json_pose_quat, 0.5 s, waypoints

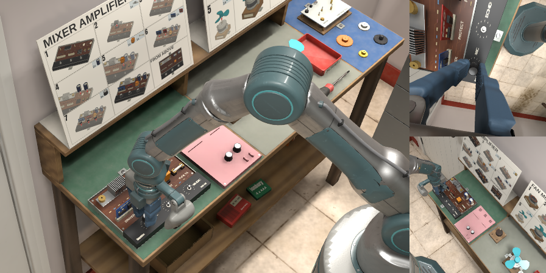R 532 224 46, -2 0 -100, -100 6 2, 18. Base. Camera -41 876 1429, 36 -52 -77, -76 -64 8
{"arm": {"position": [0.532, 0.224, 0.046], "rotation": [0.010, 0.685, -0.729, -0.007], "gripper": 0.018}, "base": [0.000, 0.000, 0.000]}

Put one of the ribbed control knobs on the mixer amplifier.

{"arm": {"position": [0.532, 0.224, 0.038], "gripper": 0.000}}
